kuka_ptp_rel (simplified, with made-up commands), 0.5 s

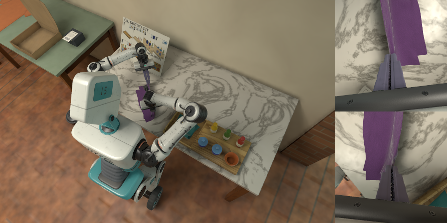R joints 133 27 -117 128 -73 56 52, 357 -48 72, 20 17 -97, 64 -77 0, 3. L joints 97 18 -90 58 -70 99 -98, 537 97 72, -20 -17 -97, -64 77 0, 2. Torso joints 225. Base. Camera -157 -509 1246, 40 28 -87, 47 -88 -6

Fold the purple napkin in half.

R: PTP_REL {A1 -4.40, A2 5.88, A3 -6.31, A4 -1.13, A5 -6.62, A6 -2.07, A7 -6.03}
R: GRIP(5.6)
L: PTP_REL {A1 -3.27, A2 -12.28, A3 -1.30, A4 -18.72, A5 -2.11, A6 -1.17, A7 -7.49}
L: GRIP(0.0)
